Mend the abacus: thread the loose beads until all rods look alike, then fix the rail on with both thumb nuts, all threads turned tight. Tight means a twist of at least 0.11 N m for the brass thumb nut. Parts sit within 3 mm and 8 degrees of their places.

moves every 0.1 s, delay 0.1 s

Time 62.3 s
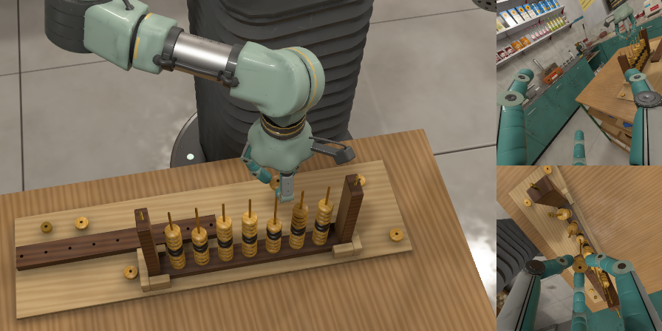C558 R518740385500600500424500435021t500482646i516509646m484509646e453677413 L633723440451507413413504549142t500582647i571459647m429459647e635774525

R498499499
hold
hold
R499499501
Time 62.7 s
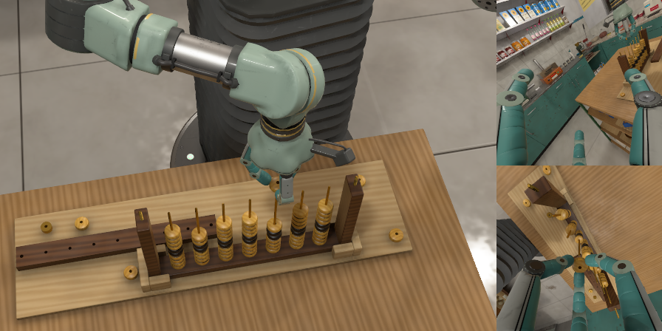C558 R518740385500600500424500435021t500482646i516509646m484509646e453677413 L633723440451507413413504549142t500582647i571459647m429459647e635774525

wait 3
R499505502
R498511502
R498516502
R498516502
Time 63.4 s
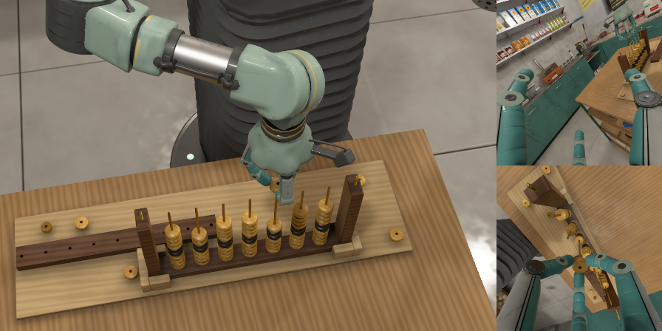C558 R518742385500600500424500435021t500482646i516509646m484509646e453678413 L633723440451507413413504549142t500582647i571459647m429459647e635774525

R498515502
R499515501
R499516501
R499518501
